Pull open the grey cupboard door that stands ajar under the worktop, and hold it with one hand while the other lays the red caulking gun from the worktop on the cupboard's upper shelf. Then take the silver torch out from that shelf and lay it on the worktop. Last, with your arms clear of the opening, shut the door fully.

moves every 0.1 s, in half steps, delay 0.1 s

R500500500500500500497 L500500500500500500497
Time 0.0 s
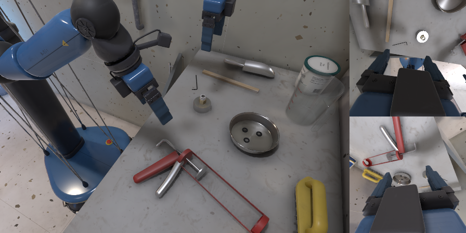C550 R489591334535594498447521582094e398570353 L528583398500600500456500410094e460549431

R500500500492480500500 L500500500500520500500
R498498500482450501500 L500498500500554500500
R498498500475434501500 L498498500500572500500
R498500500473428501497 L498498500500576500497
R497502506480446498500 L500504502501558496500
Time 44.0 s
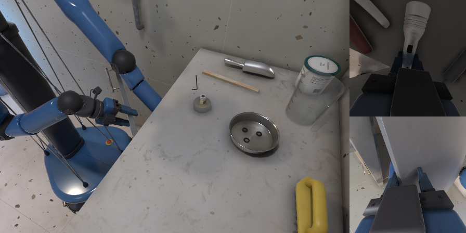C550 R458655381572564526440576478051e342650367 L515728382530594482498481402028e448620426

L545478500495500485500e511492504
L534486502492502490500e510498510
L522492502489506496500
L508498500486508499500
L504500501485510501500e518490514
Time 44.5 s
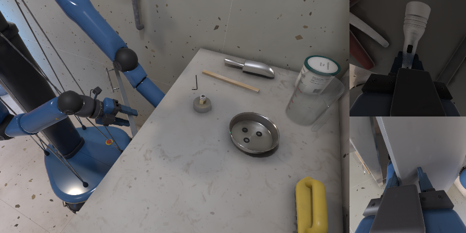C550 R458655381572564526440577478051e342649367 L524724382538588472493472404028e449621430

L501502504484510501500
L503500505484510501500
L495504505484510501500e508504520
L497500507482510499500
L494500511482512499500
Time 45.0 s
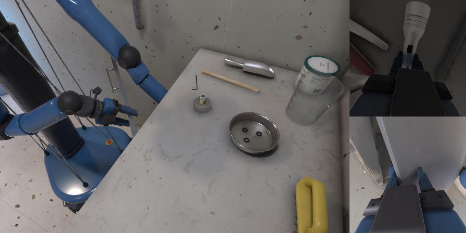C550 R458655381572564526440577477051e342649367 L524725384533583455484458411028e451623436

L487500514480512498500
L489498514482512497500
L490500512487510495500
L494496509491506496500
hold
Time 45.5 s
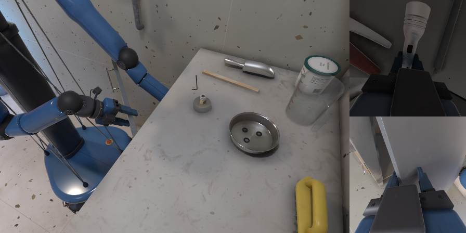C550 R458655381572564526440577477051e342649367 L521724387530575441475446419028e447628443

hold
hold
hold
R500508498 L500498500
Re492494500 L500492500e498496502
Re488484500 L500486500e500484500
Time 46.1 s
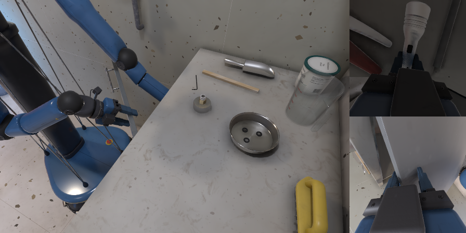C550 R458655381572564526440577478051e342649367 L521724387530574440475446420028e446629444

Re486476499 L500478500e500478500
Re484470501 L500472500e498472500
R498510498e484466501 L500466500e500468500
Re484462501 L500464500e500464500
Re484460501 L500462500e500462500
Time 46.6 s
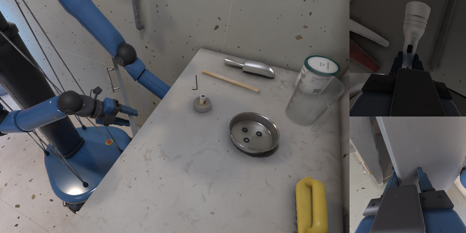C550 R458655381572564526440577478051e339640367 L521716388530574440475446420028e446620444

Re486460499 L500460498e498462500
R498508498e488462500 L500462498e498464500
Re490466500 L500466500e500468500
Re492470500 L500470500e500472502
Re492476500 L500476500e500478500
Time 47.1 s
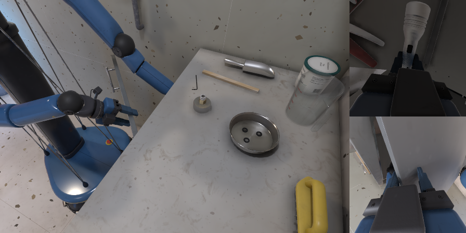C550 R458655381572564526440577478051e337632367 L521707387530574440475446420028e446612444

L500484500e502482500
L502490498e502490500
hold
hold
L492498509496504499500
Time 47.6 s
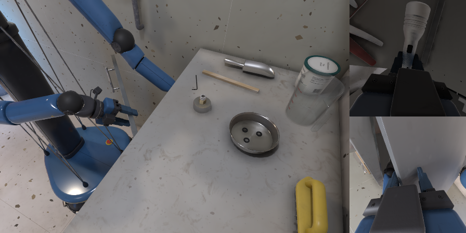C550 R458655381572564526440577478051e336628367 L521703387530574440475446420028e446608444

L481496523494510499500
L472492541494518499500
L463486554494526499500
L455482565496530501500
L452476570500532502500
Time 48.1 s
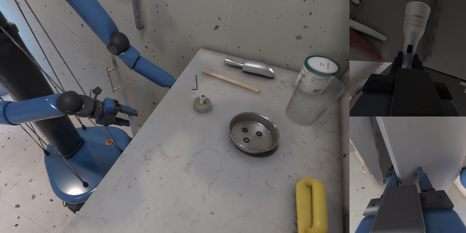C550 R458655381572564526440577478051e336628367 L513701398519571433462442428028e435617454

L452468570504532503500
L450462568507532505500
L451454566511532508500
L450448560511534508500
L450438551513534507500
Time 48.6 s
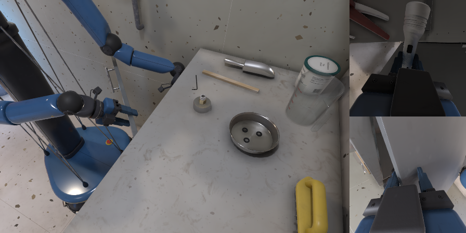C550 R458655381572564526440577478051e336628367 L499690417495576435444444439028e426622461

L447432543514532503500
L446426526515528499500
L445424510513524494500
L443430491510522490500
L441436479507518485500
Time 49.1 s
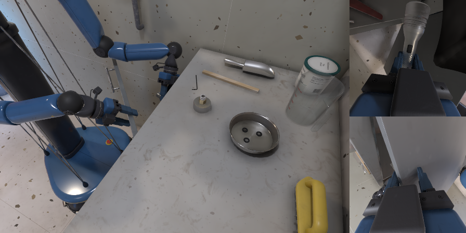C550 R458655381572564526440577478051e336628367 L484671425482584449428453449028e414626462

L437438468503514482500
L436438459497512481500
L444434451494510480500
L456428443489510482500
L470424435487510485500
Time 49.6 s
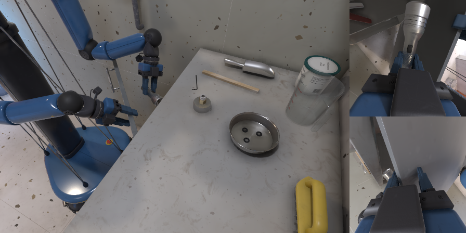C550 R458655381572564526440577478051e336628367 L468653415492587451415468458028e399628462

L483422430486510487500
L502426425488510490500
R498508498500502500526 L517436420490508490500
L532450417495506493500
L545460415500506498500
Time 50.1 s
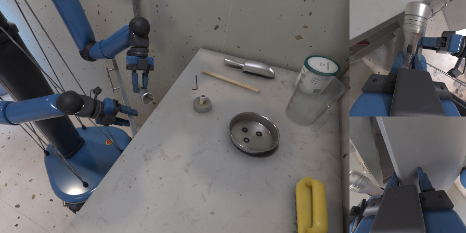C550 R458655381572564526440577478052e336628367 L467634395497583444409475468028e409626456

L555470417504504501500
L560478418508502500500
R500498502 L562482420510502500500
L562482422512504502500
L563480424516504503500
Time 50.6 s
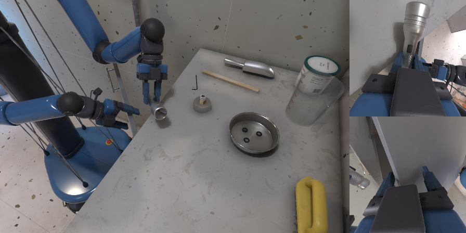C550 R458656381572564525439577478077e336628367 L482627372493587451408476470028e431615437

R498498500 L561480428516502501500
R493494497 L556480431516502501500
R483486493 L550478438516502501500
R467476490 L547478446516502499500
R456472487500500500497 L540484453515502499500
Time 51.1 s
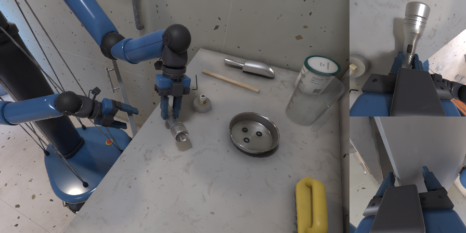C550 R455654380572564525439577478077e332627367 L498622353490593466407478469028e447594418

R455478489500502498500 L529502467511502498500
R460490498502504498500 L521520477508500500500
R467512512503508496500 L512538490504500499500
R475532522501512492500 L505546497
R481542527501512492497 L502544500
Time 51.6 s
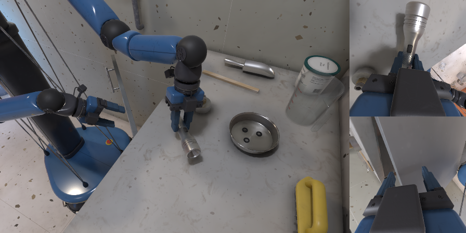C550 R444653380575562523440578482074e319624366 L504627346490596475407482469028e450586413

R483540527501512492500 L500530500
R486528522501508492497 L500518502
R491516515 L500510502500500500540
R495508507500502498497 L500504500500500500540
L500502500500500500540
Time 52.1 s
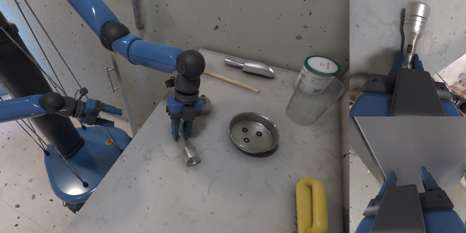C550 R441660385580557518444582487068e315623361 L504634346490596475407482469028e450587413

R500500500500500500497 L500502500500500500540
hold
R502500498502500500497
L506504503
R504500501500500500497 L506494503
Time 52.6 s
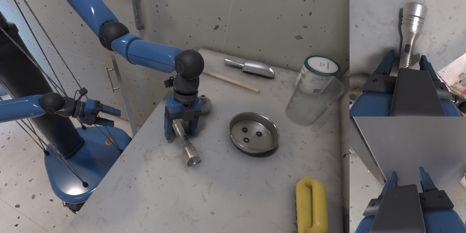C550 R440661385580557517444582488059e315623361 L503634346490596475407482469070e450586413

L504478503
R500500500500500500497 L500452502
R498498500 L500432502498500500523
R498498500500500500497 L500418502
L501412504
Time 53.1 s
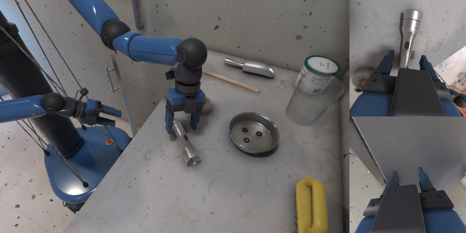C550 R441661386580557518444582488050e315623361 L504622346490596474407482469070e452584412

R500500500500500500497 L501412504
L501418504
R500500502500500500497 L502438502
L500460502
R500500500500500500497 L498480500
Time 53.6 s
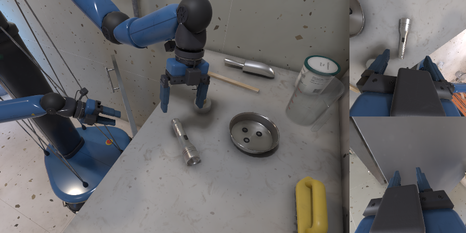C550 R441661386580557518444582488044e315623361 L504602347490596474407482469093e454577410

L500494500
R500500500500500500497
hold
R498498500498500500497
R498498500498500500462
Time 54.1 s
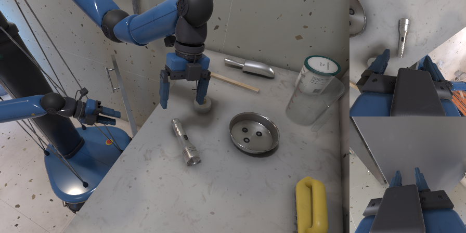C550 R441661386580557518444582488038e315623361 L504600347490596474407482469093e455576410

R502500500
R506502501
R511500504
R517500507
R521500508
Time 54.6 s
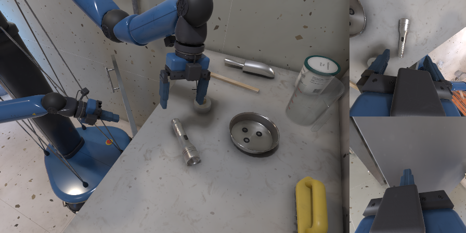C550 R442661386580557517444582488000e317624361 L504600347490596474407482469093e455576410

R525500509
R528500511
R534498513
R540498514
R548498515
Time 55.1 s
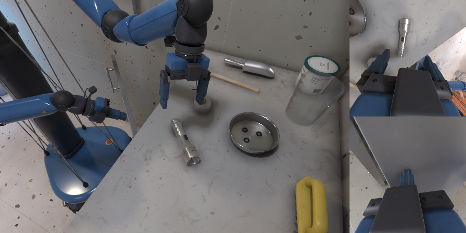C550 R450661389580557517444582487000e326626362 L504599347490596474407482469093e455576410

R554498514 L502500500
R555500510
R553500508
R552498506500502500500
R551498501500504500500
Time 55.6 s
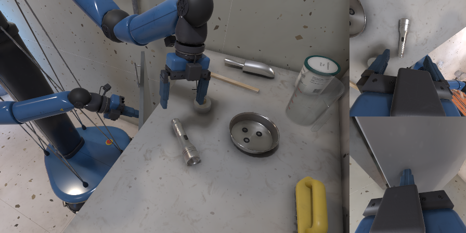C550 R463661392580557517444582488000e338628365 L504600347490596474407482469093e455576410

R549500497500506500500 L500500500
R550500495500512500500
R548498495500516502500
R542498496500516500500 L500498502
R536498493500518500500
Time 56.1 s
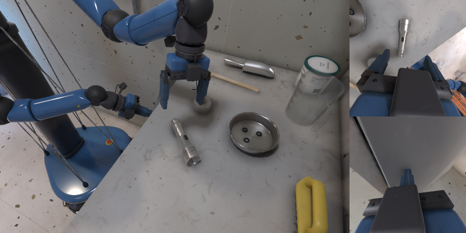C550 R479661391581558509443582494000e354628369 L504600347490596474407482469093e455576410

R528498493500518500500
R523498494500514500500
R520500494500512500500
R520498492500512500500
R518500493500510500500
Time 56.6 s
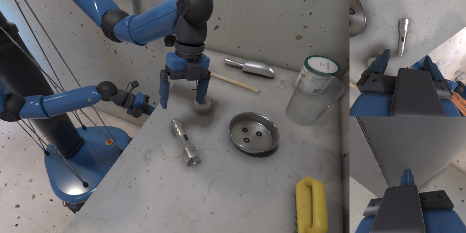C550 R486661389582558497443582502000e362627371 L504599347490596474407482469093e455576410

R515498495500508500500
R509500496500506500500
R507498497500504500500
R507498497
hold
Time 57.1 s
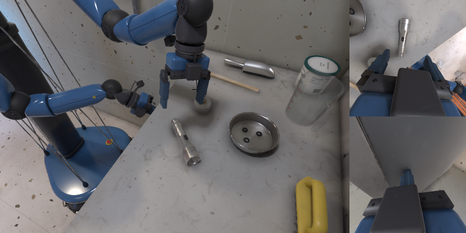C550 R489661388581558492442582506000e364626372 L504599347490596474407482469093e455576410

hold
R495498493
R484498487500500498540
R463500481500500498540
R444502475500500500540
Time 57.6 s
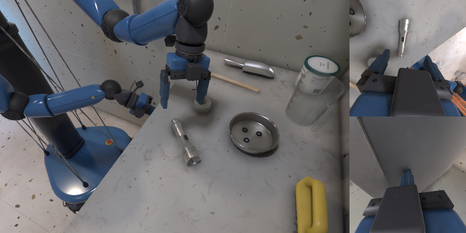C550 R488661387581558492443582506000e362626371 L505600347490596474407482469093e455576410

R432500471500500500540
R431498469498500500540 L498498500
R434500471498500500540
R442500473500502500540
R457500480500502500533
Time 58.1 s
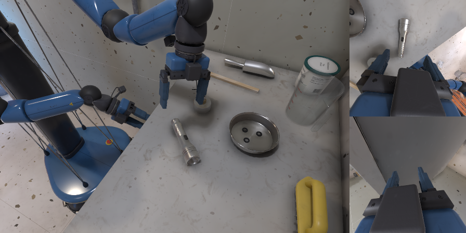C550 R468661378581558492443582506068e341628366 L504599347490596474407482469093e455576410

R474500487500500500500
R487500493
hold
hold
hold
